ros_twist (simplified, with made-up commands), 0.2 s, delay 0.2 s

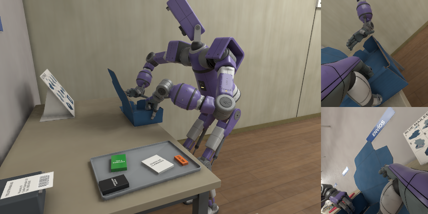R 375 -253 897, 10 98 -17, 94 -4 34, 96, tips 15 -32 110, 21 126 111, 4 126 112, -13 127 108. L 442 15 845, 19 -15 -97, 16 98 -12, 18, tips 15 -29 124, 23 -62 124, 7 -62 124, -10 -43 54. Base. Camera 1020 979 1230, -53 -80 -29, -83 56 -1

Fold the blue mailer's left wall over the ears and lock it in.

right_twist: {linear: {x: 0.038, y: 0.081, z: -0.009}, angular: {x: 0.01, y: 0.05, z: 0.01}}
right_gripper: {position: 0.096}
right_thumb: {thumb_x: 0.000, thumb_y: 0.000, thumb_z: 0.000}
right_index: {index_x: 0.000, index_y: 0.000, index_z: 0.000}
right_middle: {middle_x: 0.000, middle_y: 0.000, middle_z: 0.000}
right_ring: {ring_x: 0.000, ring_y: 0.000, ring_z: 0.000}
left_twist: {linear: {x: 0.002, y: 0.001, z: 0.001}, angular: {x: 0.00, y: 0.00, z: 0.00}}
left_gripper: {position: 0.002}
left_thumb: {thumb_x: 0.001, thumb_y: -0.012, thumb_z: -0.005}
left_index: {index_x: 0.000, index_y: 0.000, index_z: 0.000}
left_middle: {middle_x: 0.000, middle_y: 0.000, middle_z: 0.000}
left_ring: {ring_x: 0.000, ring_y: 0.000, ring_z: 0.000}
cmd_vel: {linear: {x: 0.000, y: 0.000}, angular: {z: 0.00}}
